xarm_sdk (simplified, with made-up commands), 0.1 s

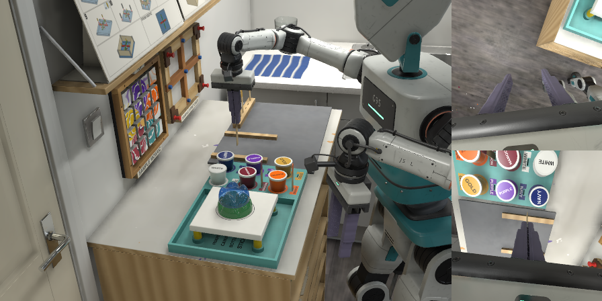R 483 -304 185, -4 -8 -100, 89 -45 0, 1. L 382 359 176, 10 0 -100, 0 -100 0, 64. Base. Camera 758 1278 953, -13 -87 -48, -98 18 -6
right.set_servo_cartesian([482.9, -303.9, 184.9, -179.9, 4.9, 63.1])
right.set_gripper_position(6)
left.set_servo_cartesian([382.3, 358.9, 176.3, -179.9, -5.5, -0.2])
left.set_gripper_position(427)
base.move(0.0, 0.0, 0.0)

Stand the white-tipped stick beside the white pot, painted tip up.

right.set_servo_cartesian([505.3, -242.9, 186.9, -180.1, 4.5, 63.1])
right.set_gripper_position(0)
left.set_servo_cartesian([382.6, 359.2, 176.2, -180.0, -5.5, -0.2])
